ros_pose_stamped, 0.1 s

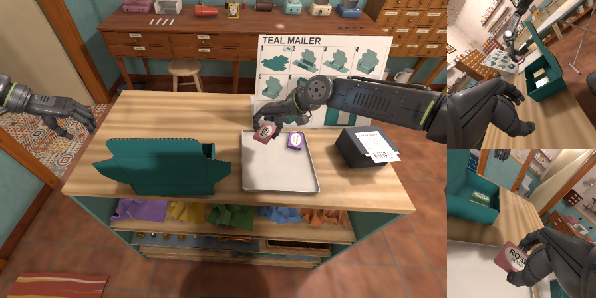R 580 -126 920, -6 11 -99, 56 82 5, 41, tips 13 10 104, 20 63 105, 6 64 105, -8 34 48, -18 34 43. L 504 363 992, 4 -13 -99, -27 95 -14, 41, tips 13 -13 104, 18 -67 105, 4 -67 105, -11 -67 102, -23 -68 91. Base. Head 0 50. Camera 131 1 1375, 64 0 -77, 0 -100 0
right_pose: {position: {x: 0.5802, y: -0.1262, z: 0.9197}, orientation: {x: -0.293, y: -0.954, z: -0.042, w: 0.046}}
right_gripper: {position: 0.0409}
right_thumb: {thumb_x: 0.0128, thumb_y: 0.0100, thumb_z: 0.1045}
right_index: {index_x: 0.0203, index_y: 0.0635, index_z: 0.1053}
right_middle: {middle_x: 0.0057, middle_y: 0.0636, middle_z: 0.1051}
right_ring: {ring_x: -0.0079, ring_y: 0.0343, ring_z: 0.0478}
right_little: {little_x: -0.0179, little_y: 0.0340, little_z: 0.0435}
left_pose: {position: {x: 0.5035, y: 0.3632, z: 0.9924}, orientation: {x: -0.135, y: 0.988, z: -0.069, w: 0.010}}
left_gripper: {position: 0.0415}
left_thumb: {thumb_x: 0.0125, thumb_y: -0.0126, thumb_z: 0.1044}
left_index: {index_x: 0.0176, index_y: -0.0669, index_z: 0.1054}
left_middle: {middle_x: 0.0039, middle_y: -0.0666, middle_z: 0.1053}
left_ring: {ring_x: -0.0107, ring_y: -0.0670, ring_z: 0.1022}
left_little: {little_x: -0.0231, little_y: -0.0684, little_z: 0.0914}
base: {forward: 0.0000, left: 0.0000, turn_left: 0.000}
head: {pan: -0.001, tilt: 0.872}

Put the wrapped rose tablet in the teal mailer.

right_pose: {position: {x: 0.5390, y: -0.0776, z: 0.9450}, orientation: {x: -0.162, y: -0.984, z: -0.036, w: 0.061}}
right_gripper: {position: 0.0264}
right_thumb: {thumb_x: 0.0141, thumb_y: 0.0298, thumb_z: 0.1015}
right_index: {index_x: 0.0195, index_y: 0.0546, index_z: 0.1037}
right_middle: {middle_x: 0.0053, middle_y: 0.0550, middle_z: 0.1029}
right_ring: {ring_x: -0.0089, ring_y: 0.0353, ring_z: 0.0468}
right_little: {little_x: -0.0179, little_y: 0.0350, little_z: 0.0425}
left_pose: {position: {x: 0.5038, y: 0.3631, z: 0.9923}, orientation: {x: -0.135, y: 0.988, z: -0.069, w: 0.009}}
left_gripper: {position: 0.0416}
left_thumb: {thumb_x: 0.0127, thumb_y: -0.0124, thumb_z: 0.1052}
left_index: {index_x: 0.0174, index_y: -0.0672, index_z: 0.1049}
left_middle: {middle_x: 0.0039, middle_y: -0.0666, middle_z: 0.1052}
left_ring: {ring_x: -0.0107, ring_y: -0.0671, ring_z: 0.1022}
left_little: {little_x: -0.0235, little_y: -0.0683, little_z: 0.0922}
base: {forward: 0.0000, left: -0.0001, turn_left: 0.000}
